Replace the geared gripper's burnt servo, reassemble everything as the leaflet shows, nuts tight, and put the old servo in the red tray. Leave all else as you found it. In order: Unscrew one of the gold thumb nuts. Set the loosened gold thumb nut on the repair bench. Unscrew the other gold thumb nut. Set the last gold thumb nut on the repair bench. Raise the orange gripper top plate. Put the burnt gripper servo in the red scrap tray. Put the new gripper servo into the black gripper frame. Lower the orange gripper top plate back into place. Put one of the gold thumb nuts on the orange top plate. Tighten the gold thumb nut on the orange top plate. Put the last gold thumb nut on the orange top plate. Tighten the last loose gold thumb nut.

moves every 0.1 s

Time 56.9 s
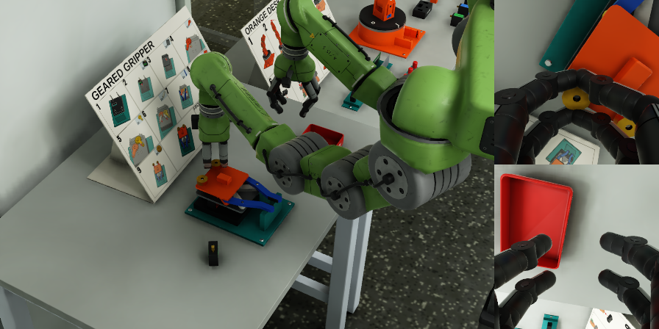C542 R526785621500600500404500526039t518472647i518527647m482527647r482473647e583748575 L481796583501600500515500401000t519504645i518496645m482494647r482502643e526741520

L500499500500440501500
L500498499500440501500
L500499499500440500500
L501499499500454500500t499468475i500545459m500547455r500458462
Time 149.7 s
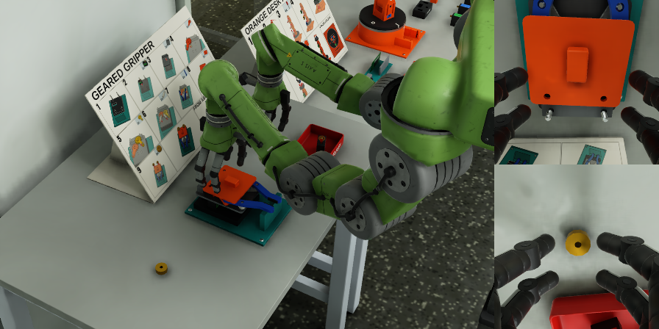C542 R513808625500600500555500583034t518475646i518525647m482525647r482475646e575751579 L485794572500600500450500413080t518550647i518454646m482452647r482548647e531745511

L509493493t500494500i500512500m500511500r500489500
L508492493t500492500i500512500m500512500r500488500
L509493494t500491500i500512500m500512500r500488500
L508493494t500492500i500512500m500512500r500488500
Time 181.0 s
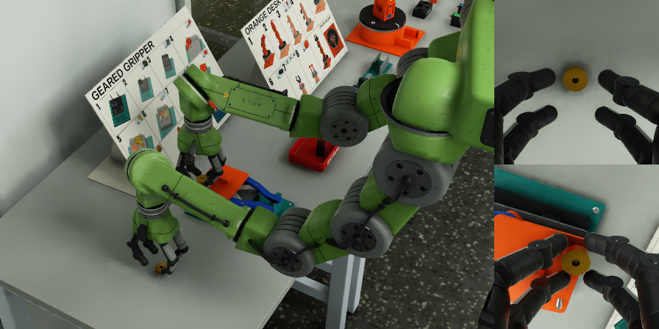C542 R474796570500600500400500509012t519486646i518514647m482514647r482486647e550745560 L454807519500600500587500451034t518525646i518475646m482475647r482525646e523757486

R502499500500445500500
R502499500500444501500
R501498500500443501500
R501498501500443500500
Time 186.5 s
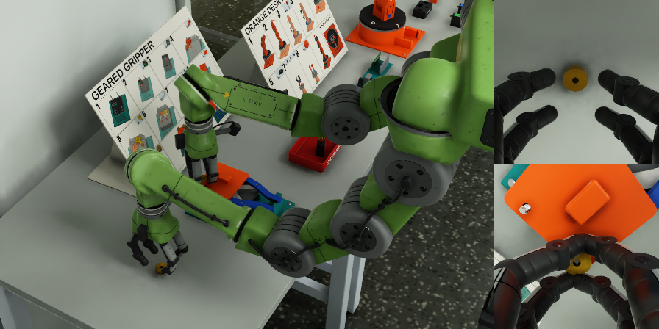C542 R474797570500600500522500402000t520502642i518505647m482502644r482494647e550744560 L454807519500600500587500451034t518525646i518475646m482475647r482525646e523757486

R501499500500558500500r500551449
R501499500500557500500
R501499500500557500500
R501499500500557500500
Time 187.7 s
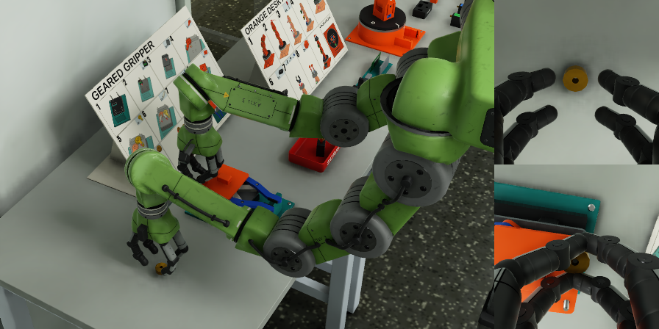C542 R474797570500600500405500532000t520501641i518509648m482501643r482495646e550745560 L454807519500600500587500451034t518525646i518475646m482475647r482525646e523757486

Rt499484505i500506498m500513503r500491500
hold
Rt499489504m500509502r500491502
Rt500497501m500503501r500496501
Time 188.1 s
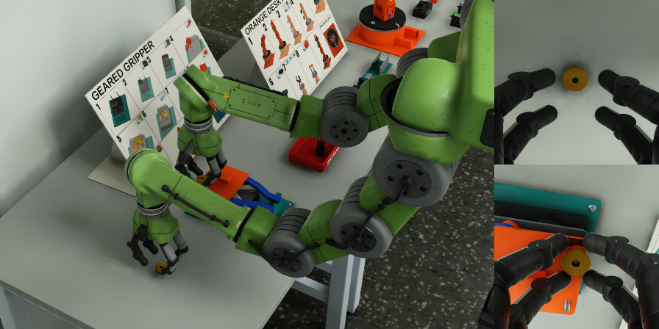C542 R474797570500600500405500532012t519486647i518514646m482514646r482486646e550745560 L454807519500600500587500451034t518525646i518475646m482475647r482525646e523757486

R501498500500496500500r500499500
R501496500500475500500t500501500
R502492500500453500500
R502491500500443500500
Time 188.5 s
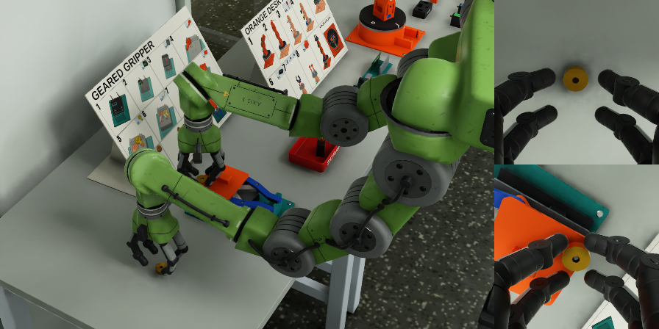C542 R474795570500600500401500486012t519486647i518514646m482514647r482486646e550745560 L454808519500600500587500451034t518525646i518475646m482475647r482525646e523757486

R501491499500441500500t500497500i500503500m500503500r500497500
R501494499500441500500t500491500i500509500m500508500r500492500
R502498498500441500500t500491500i500509500m500509500r500491500
R502500497500441500500
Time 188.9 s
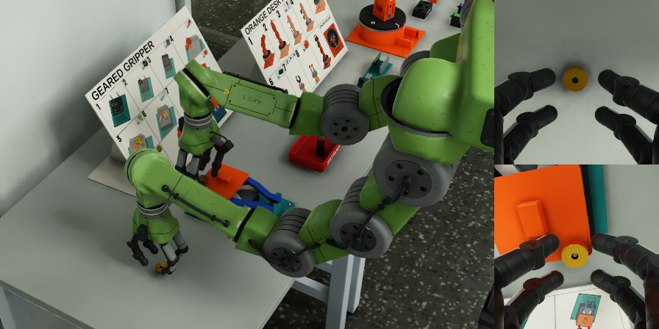C542 R474793569500600500448500414027t519478647i518521646m482521647r482479646e550744560 L454807519500600500587500451034t518525646i518475646m482475647r482525646e523757486

R502499496500440500500
R502499496500441500500
R502499497500440500500
R502499497500440500500
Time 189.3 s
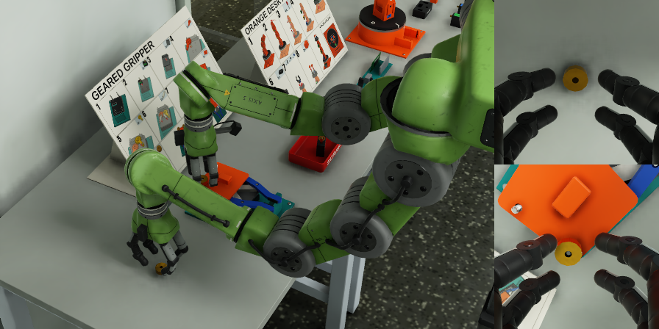C542 R474793568500600500535500406030t519477647i518523646m482523647r482476646e550743559 L454807519500600500587500451034t518525646i518475646m482475647r482525646e523757486

R502499496500441500500
R502499497500441500500
R502500497500441500500
R502499497500441500500
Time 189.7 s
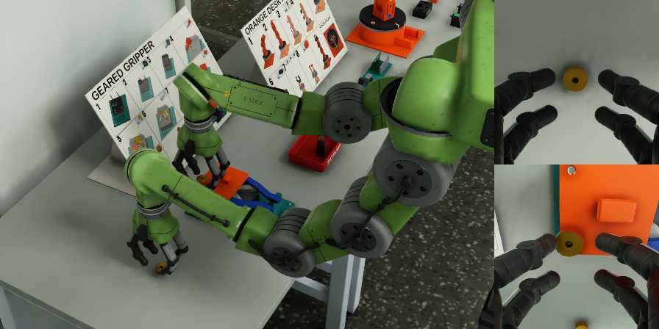C542 R474793566500600500595500468031t519477647i518523646m482523647r482476646e551741558 L454807519500600500587500451034t518525646i518475646m482475647r482525646e523757486

R502500497500445500500e499498499
R502503498500465500500 Le498497501
R501506499
R501506500
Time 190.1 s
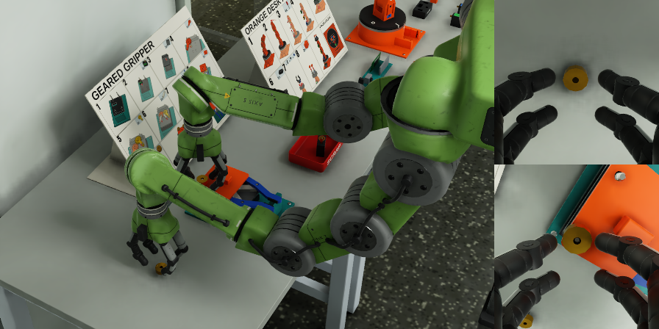C542 R474795565501600500600499509031t519477647i518523646m482523647r482476646e551741558 L454807519500600500587500451034t518525646i518475646m482475647r482525646e523757486

R502507500t500503500i500498500m500496500r500502500
Rt500505500i500495500m500494500r500505500
R502501500t500505500
Rt500504500i500496500m500496499r500505500
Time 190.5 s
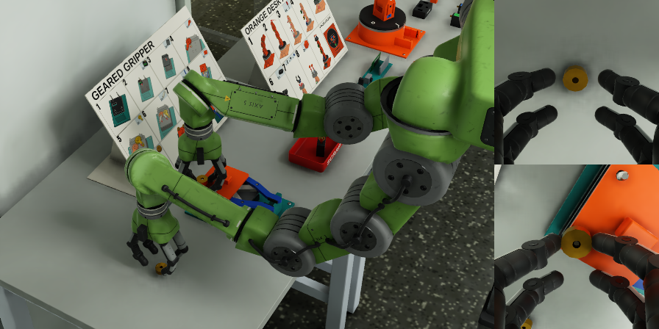C542 R474797565500600500600500509023t519481647i518520647m482518647r482480646e551741558 L454807519500600500587500451034t518525646i518475646m482475647r482525646e523757486

Rt500507498i500491497m500490496r500509497
Rt500521490i500471486m500471485r500528486
Rt500531482i500457473m500459473r500540474
Rt500528484i500462477m500470481r500529481
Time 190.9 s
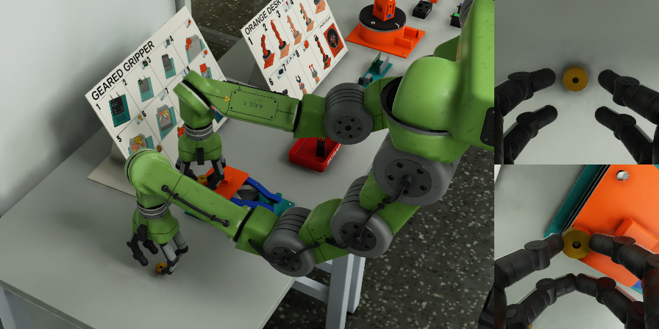C542 R474797565500600500600500509018t519484646i518517645m482504640r482494641e551741558 L454808519500600500587500451034t518525646i518475646m482475647r482525646e523757486

Rt500525487i500465481m500478488r500522488
Rt500523490i500468484m500482491r500519491
Rt500521491i500469485m500483492r500517492
Rt500520491i500471486m500485492r500516492
Rt500518493i500475489m500488494r500513494
R500499500500511500500r500512494
R496499501500531500500r500513494
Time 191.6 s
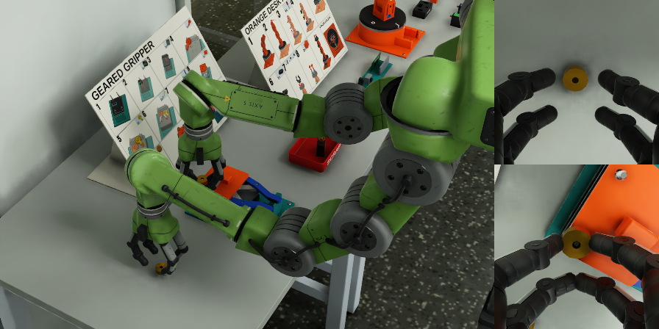C542 R474797565500600500600500503018t519483646i518517646m482504642r482493642e551741558 L454807519500600500587500451034t518525646i518475646m482475647r482525646e523757486

R494499502500546500500
R494499503500551500500
R495499504500551500500
R496499505500551501500
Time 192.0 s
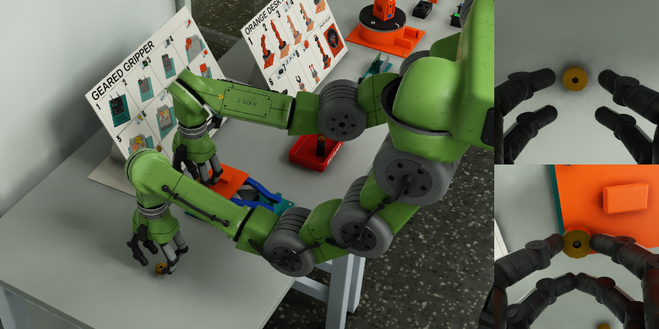C542 R471797567501600500577499436018t519483646i518518646m482504642r482493642e548740559 L454807519500600500587500451034t518525646i518475646m482475647r482525646e523757486

R497499506500552501500
R498499507500551500500
R500499506500540500500
R501499503500520500500
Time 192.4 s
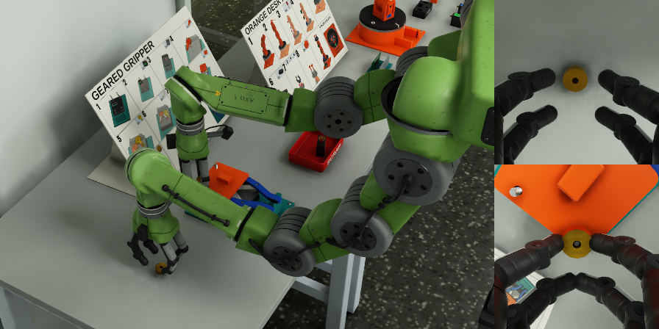C542 R470797569500600500517500401019t519483646i518518646m482504642r482493642e546739560 L454807519500600500587500451034t518525646i518475646m482475647r482525646e523757486

hold
hold
R501499503500521500500
R502499506500539500500
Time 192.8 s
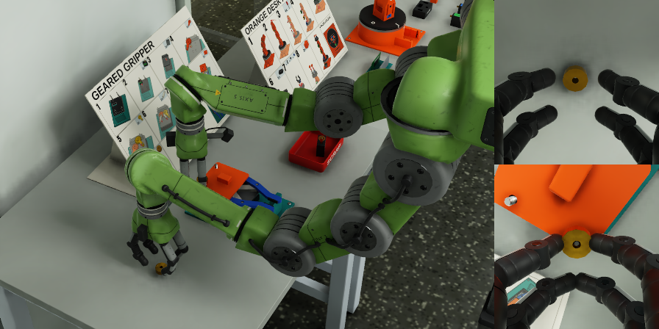C542 R469797570500600500500500400019t518483646i518518646m482504642r482493642e546739560 L454807519500600500587500451034t518525646i518475646m482475647r482525646e523757486

R502499504500529500500
hold
hold
hold
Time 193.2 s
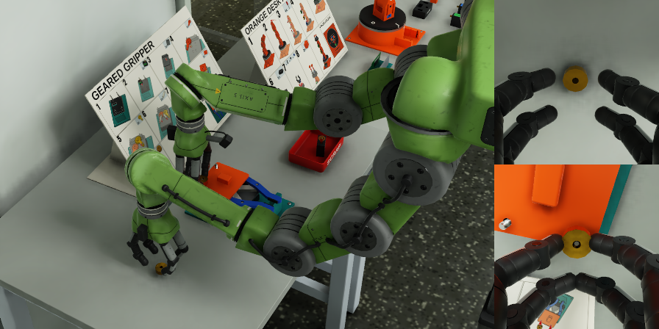C542 R470797571500600500475500403019t518483647i518518646m482504642r482493642e546739561 L454807519500600500587500451034t518525646i518475646m482475647r482525646e523757486

R503499503500522500500
R504499505500540500500
R503499504500529500500
R502499501500510501500
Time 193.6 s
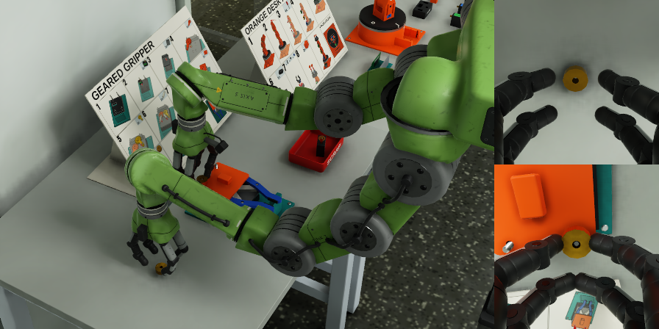C542 R470797573500600500442500419019t518483647i518518646m482504642r482493642e547740562 L454807519500600500587500451034t518525646i518475646m482475647r482525646e523757486

hold
R501499500500501500500
hold
hold
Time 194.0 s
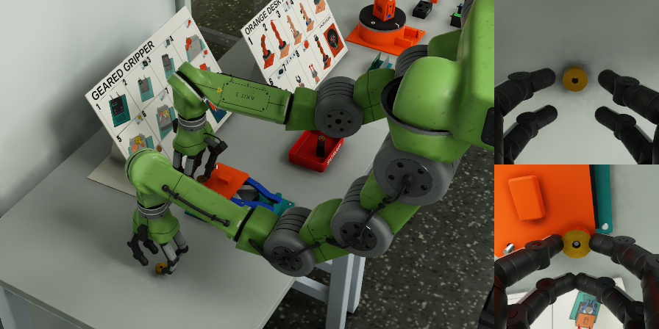C542 R470797573500600500440500420019t518483647i518518646m482504642r482493642e547740562 L454807519500600500587500451034t518525646i518475646m482475647r482525646e523757486

R503499502500521500500
R506499504500539500500
R505499503500529500500
R502499501500512500500
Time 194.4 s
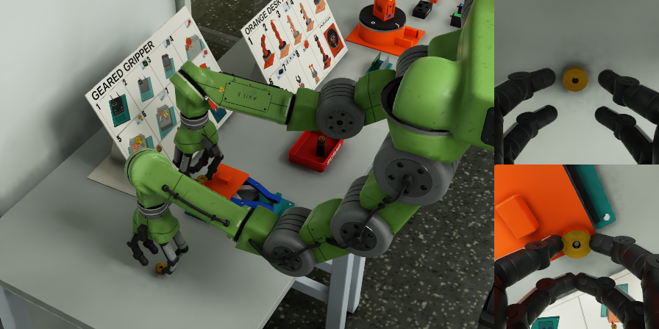C542 R472797574500600500416500446019t518483647i518518646m482504642r482493642e548741562 L454807519500600500587500451034t518525646i518475646m482475647r482525646e523757486

hold
hold
R504499501500521501500
R507499502500539501500
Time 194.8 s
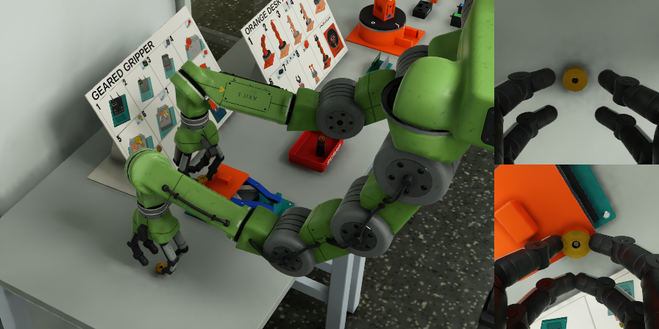C542 R472797574500600500409500458019t518483647i518518646m482504642r482493642e548742562 L454807519500600500587500451034t518525646i518475646m482475647r482525646e523757486

R505499502500530500500
R503499501500512500500
hold
hold
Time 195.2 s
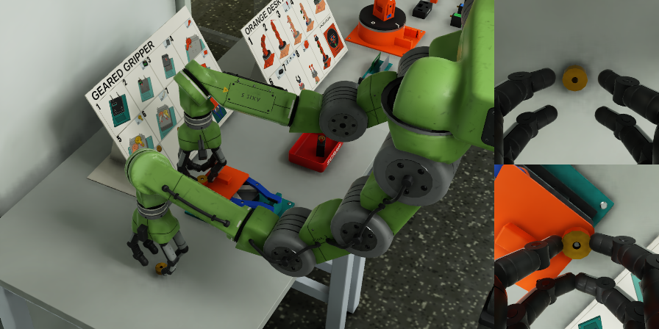C542 R473797574500600500401500483020t517482647i518518646m482504642r482493642e549743562 L454807519500600500587500451034t518525646i518475646m482475647r482525646e523757486

Rt501515493i499480492m500490495r500510495
Rt500505498i500493498m500497498r500504498
Rt500499500i500501500m500501500r500499500
R501499501t500499500i500501500m500501500r500499500
Rt500499500i500502500m500501500r500498500
Rt500498500i500502500m500502500r500498500
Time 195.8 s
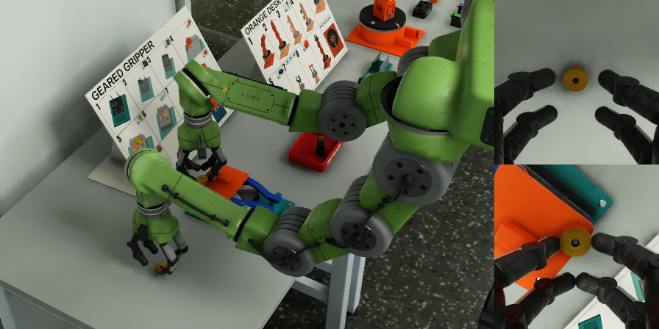C542 R473797575500600500401500484025t517480647i518520647m482506642r482491643e549743562 L454807519500600500587500451034t518525646i518475646m482475647r482525646e523757486

Rt501495500i500506500m500508501r500492501
Ri500505500m500513503r500490503
Rt501498499i500503500m500513503r500489503
Ri500499500m500510503
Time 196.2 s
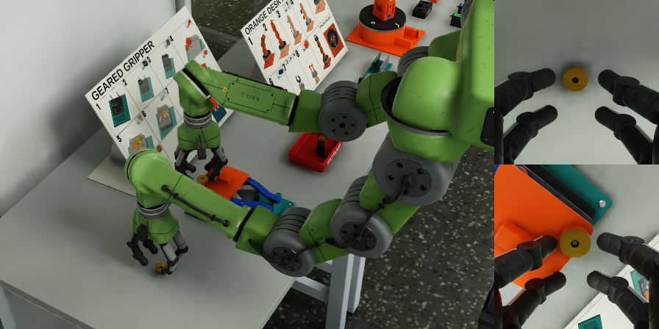C542 R473797574500600500401500484032t518477646i518525647m482518645r482481646e549743562 L454807519500600500587500451034t518525646i518475646m482475647r482525646e523757486

R502499499500496500500t501499500m500506502r500495501
R502496496500475500500i500499500m500504501r500497501
R503492492500453500500
R504491490500443500500
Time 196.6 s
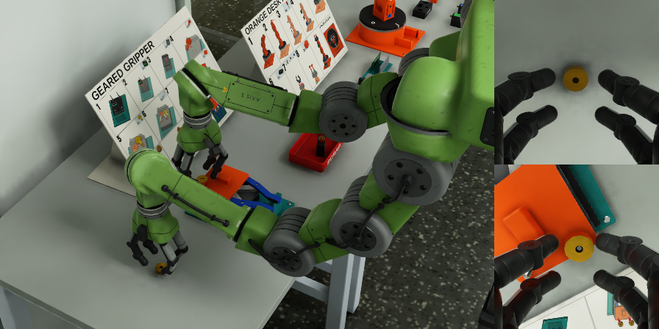C542 R473795572500600500419500441030t519478646i518523647m482523646r482477647e550743561 L454808519500600500587500451034t518525646i518475646m482475647r482525646e523757486

R503491490500442500500r500499500
R499494493500443500500t500497501
R494498497500446500500
R491500498500448500500t499500500
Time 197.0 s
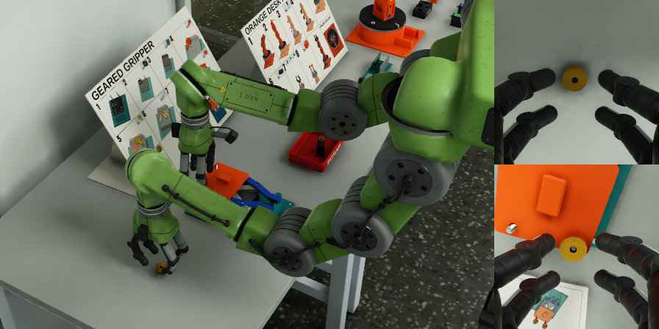C542 R472793569500600500490500401032t519475647i518523647m482523646r482477647e548741560 L454807519500600500587500451034t518525646i518475646m482475647r482525646e523757486

R491500498500452500500t500501500
R496502498500470500500
R500505499500489501500
R502507500
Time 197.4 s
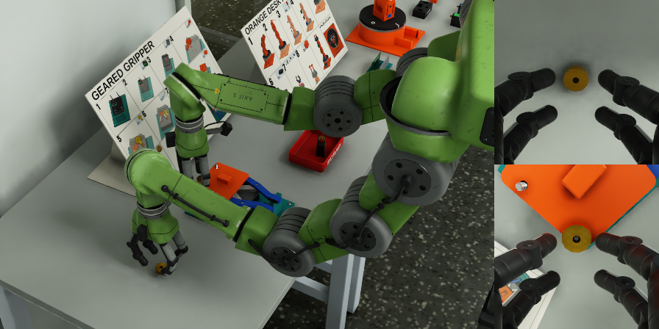C542 R469795569500600500527500404031t519476647i518523647m482523646r482477647e546738560 L453808519500600500587500451034t518525646i518475646m482475647r482525646e523757486

R502506500t500503500i500497500m500498500r500503500
R502503501t500506500i500495500m500495500r500505500
R502501501
Rt500504500i500495500m500495500r500505500
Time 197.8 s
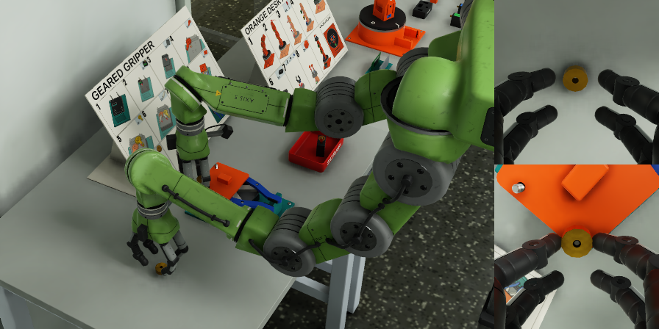C542 R469797569500600500527500404024t519481647i518520647m482519646r482481647e547739560 L454807519500600500587500451034t518525646i518475646m482475647r482525646e523757486

Rt500507497i500490497m500491497r500509497
Rt500520490i500471486m500473487r500527487
Rt500531483i500458474m500462476r500539475
Rt500527486i500462478m500473483r500527483
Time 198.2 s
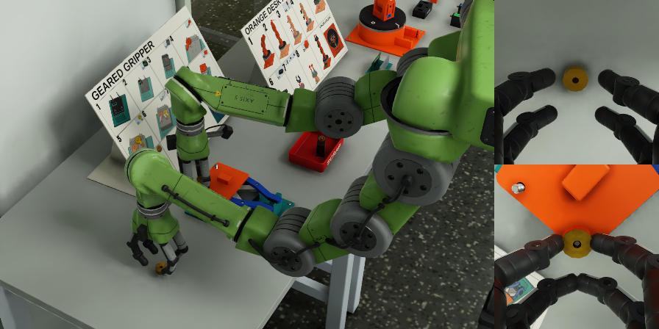C542 R469797569500600500527500404019t518484646i518518646m482505640r482495641e547739560 L454808519500600500587500451034t518525646i518475646m482475647r482525646e523757486

Rt500525488i500465481m500480489r500520489
Rt500522490i500467484m500483492r500517492
Rt500521491i500469485m500485493r500515493
R501498500500504500500t500520492i500471487m500487494r500514493
R501498503500522500500t500519492i500472487r500513493
R501499506500537500500
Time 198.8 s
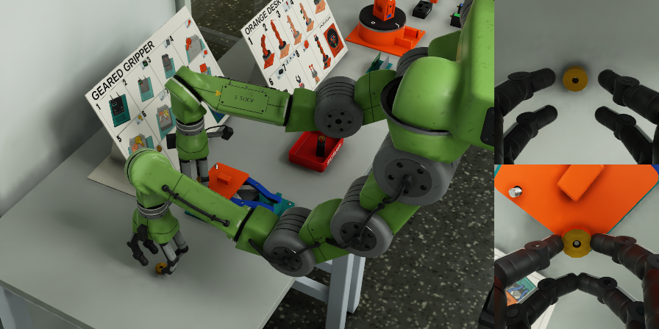C542 R469797569500600500514500401020t518483646i518519646m482506642r482495642e547739560 L454807519500600500587500451034t518525646i518475646m482475647r482525646e523757486

R501499504500528500500i500472488m500488494
R502499501500511500500r500512494
hold
hold
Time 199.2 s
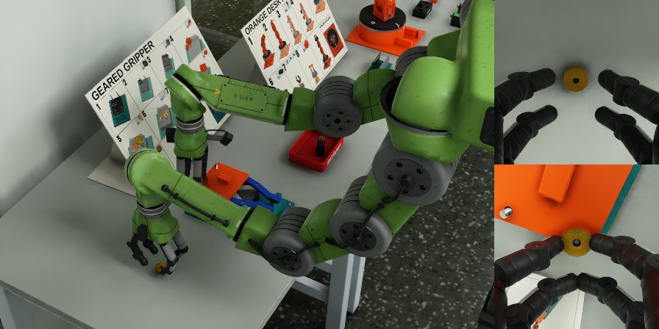C542 R469797571500600500489500401019t517483646i518518646m482506642r482495642e546739561 L454807519500600500587500451034t518525646i518475646m482475647r482525646e523757486

Rt501519492i499474488
hold
R503499501500512500500
R504499504500532500500
R504499505500535500500i499475488
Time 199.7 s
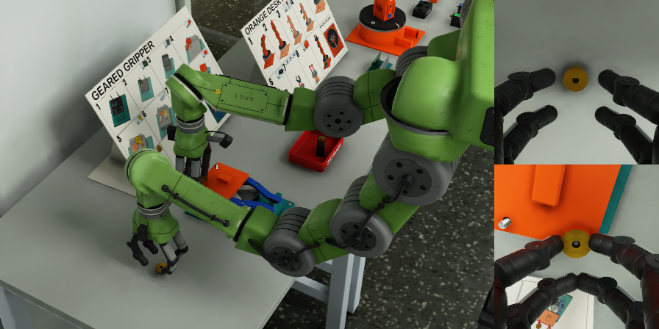C542 R470797571500600500468500405018t518483646i518517646m482506642r482495642e547740561 L454807519500600500587500451034t518525646i518475646m482475647r482525646e523757486

R502499503500519500500i499475489
R501499501i498475489
R501499500500501500500i498475489
Ri498475489
Ri498475489
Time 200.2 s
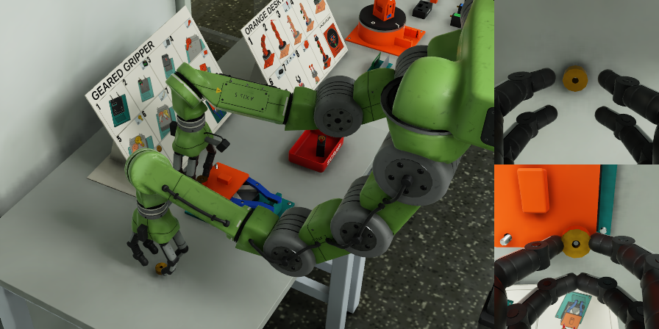C542 R470797572500600500453500412019t517483647i518517646m482506642r482495642e547740561 L454807519500600500587500451034t518525646i518475646m482475647r482525646e523757486

Rt501510496i499487495m500494497r500506497 L499502497
Rt500499500i500499500m500499500r500501500 L496507493
Ri500501500m500501500r500499500 L495510491
Rt500498500i500501500m500501500r500499500 L497510494
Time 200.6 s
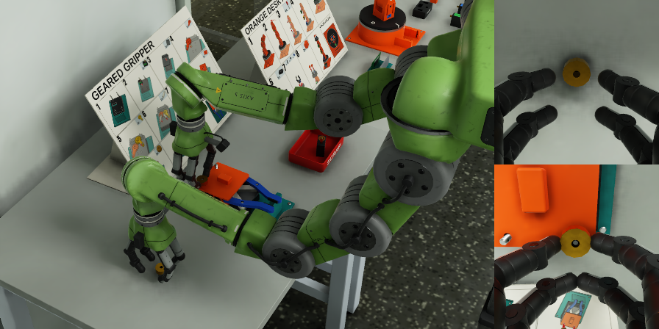C542 R470797572500600500453500412023t517481647i518519646m482507642r482493643e547739561 L452811516500600500587500451034t518525646i518475646m482475647r482525646e522757485

Rt500499500i500502500m500502500r500498500 L500509498
Rt500498500i500502500m500502500r500498500 L501509500
Rt501495500i500505500m500510502r500490502 L502507500
Ri500504500m500512503r500488503
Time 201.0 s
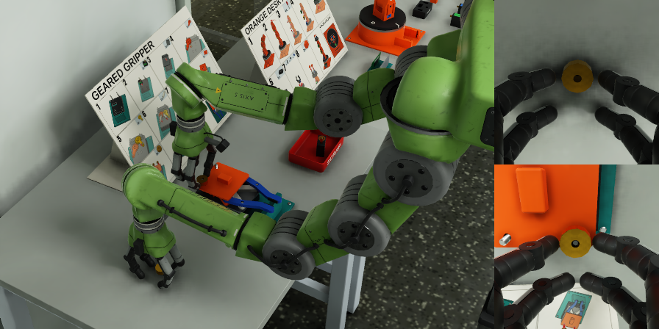C542 R470797572500600500452500412029t517477647i518522646m482512643r482488643e547740561 L452815516500600500587500451034t518525646i518475646m482475647r482525646e522758484

Rt501498499i500502500m500512503r500488503
Rm500508502r500492502
Rt500501500m500505502 Lt500496500i500504500m500505500r500496500
Rr500497501
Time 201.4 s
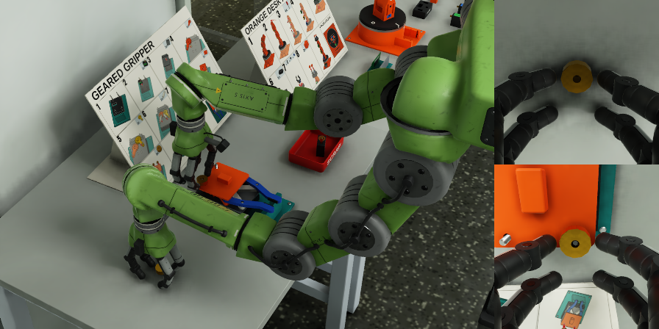C542 R470797572500600500452500412031t518476646i518523646m482522646r482478646e547740561 L452815516500600500587500451031t518523646i518476646m482477647r482524646e522758484

Lr500496500
Lt500496500i500504500m500505500r500496500
Lt500496500i500504500m500504500r500496500
Lr500496500
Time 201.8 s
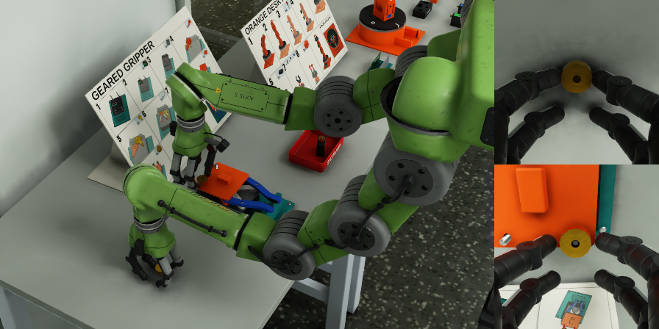C542 R470797572500600500452500412031t518476647i518523646m482523647r482477646e547740561 L452815516500600500587500451022t518519646i518480646m482482647r482519646e522758484

Lt500501500i500501500r500499500
Lt500485494i500522491m500522490r500478491
L501499500t500471485i500540476m500540475r500461476
Lt500465479i500546468m500543467r500457468
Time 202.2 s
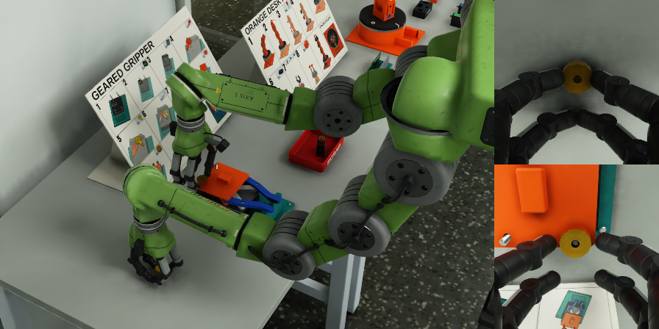C542 R470797572500600500452500412031t518476647i518523646m482523647r482477646e547740561 L452815516500600500587500451017t518517646i518483645m482496641r482506641e522758484

Lt500470483i500541474m500529480r500471480
Lt500472485i500538478m500525484r500474484
Lt500475488i500536481m500523487r500477487
Lt500476489i500534482m500521488r500478488
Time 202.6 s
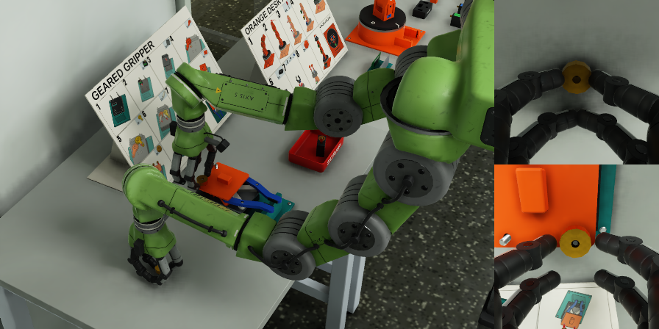C542 R470797572500600500452500412031t518476647i518523646m482523647r482477646e547740561 L452815516500600500587500451017t518516645i518483645m482496641r482506642e522758484

Lt500477489i500533483m500520489r500479488
Lt500479491i500531485m500518490r500481490
R502496501 Lt500481492i500528487m500515492r500484492
R502490500 Lt500482492i500526488m500513493r500486493
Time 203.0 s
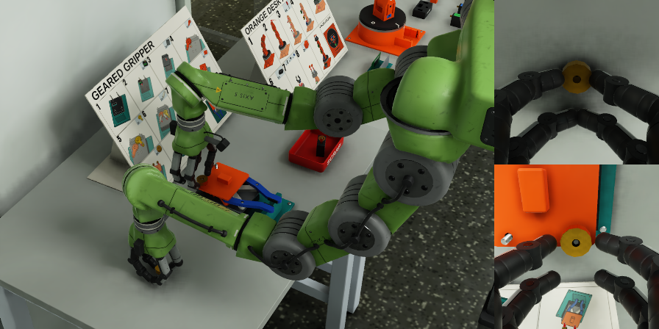C542 R470796572500600500452500412031t518476647i518523646m482523647r482477646e547740561 L452815516500600500587500451018t518517646i518483646m482496642r482506642e522758484

R503480501t500495500i500505500m500506500r500494500 Lt500484493i500523490m500511494r500488494
R506468504t500489500i500511500m500511500r500488500 Lt500485494i500521491m500509496r500490495
R515469512t500484500i500516500m500516500r500484500e504502506 Lt500486495i500520493m500508497r500491497
R529482523t500482500i500518500m500518500r500482500 Lt500487495i500519493m500508497r500492497
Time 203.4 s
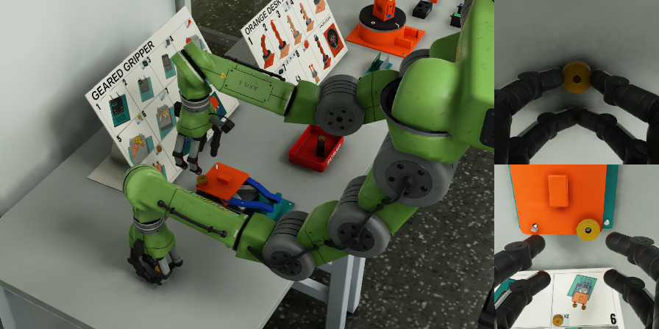C542 R474785576499600500452500412055t518464647i518535647m482535647r482465647e548740562 L452815516500600500587500451018t518517646i518482646m482495642r482507643e522758484

R538493531t500485500i500516500m500516500r500484500 Li500518493m500507497r500493497
R541497534 Lt500489496i500516494m500504498r500495498
R541499534 Lt500492497i500513496m500502499r500498499
R541499533r500498500e528502511 Lt500493498i500510497m500499500r500501500e497499501
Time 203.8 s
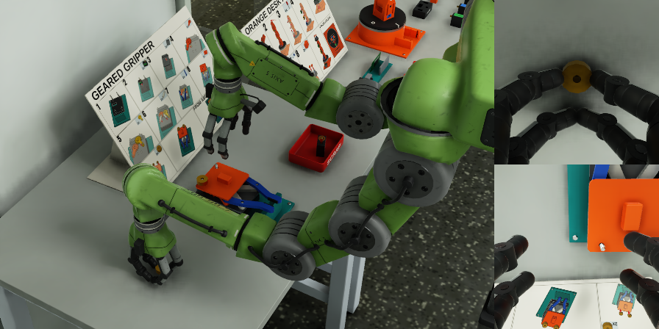C542 R491784590499600500452499412080t518452647i518547647m482548647r482452647e560746567 L452815516500600500587500451019t518517646i518482646m482494643r482507643e522758484

R541499533e529495509 Lt500494498i500509497m500499501r500502500e498500501
R541500533 Li500508497m500498501
R541500533 Lt500495498i500507498m500498501r500502501
R541499533
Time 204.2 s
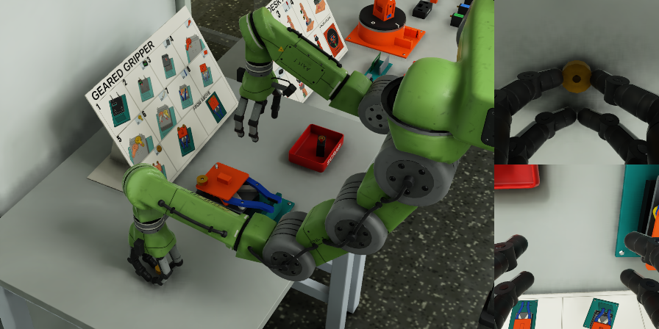C542 R508783605499600500452500412080t518452647i518548647m482548647r482452647e572746571 L452815516500600500587500451020t518518646i518482646m482492644r482509644e522758484

R541499533 Lt500494498i500509497m500501500r500500501
R541499533 Lt500493497i500510496r500498499
R541499534 Lt500492497i500512496m500503499r500497498
R541499533 Lt500492498i500511497m500501500r500498499
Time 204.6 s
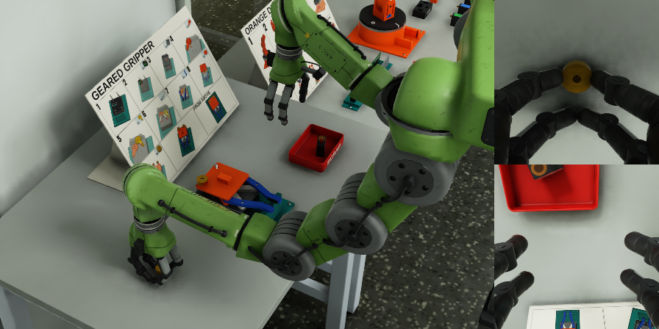C542 R525783619499600500452499412080t518452647i518548647m482548647r482452647e582746574 L452815516500600500587500451019t518517646i518482646m482494643r482508643e522758484

R532500525
R516500511 Lm500501500r500499500
R504499502 Lt500494498i500509497m500499500r500500501
Lt500495498i500507498m500498501r500502501
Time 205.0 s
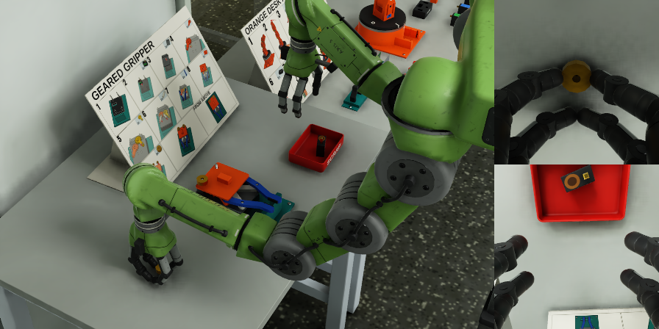C542 R531783624500600500452500412080t518452647i518548647m482548647r482452647e585746576 L452815516500600500587500451019t518517647i518482647m482493644r482508644e522758484

Lt500496498i500506498m500496501r500504501
Lt500497499i500505499
Li500504499m500496501r500504501
R501500499 Lm500498501
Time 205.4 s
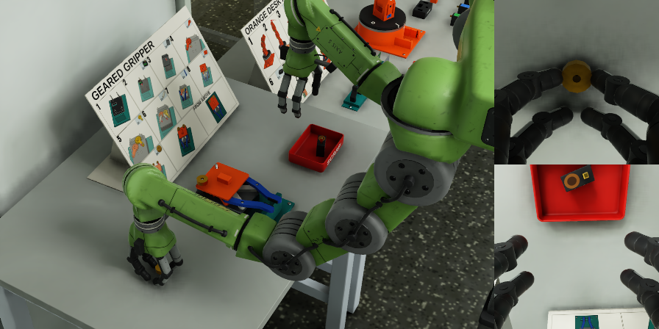C542 R531783624500600500452500412080t518452647i518548647m482548647r482452647e585746576 L452814516500600500587500451020t518518647i518481647m482489645r482512645e522758484

Lt500495498i500507498m500501500r500500501
R500500499 Lr500498499
Lr500498499
hold
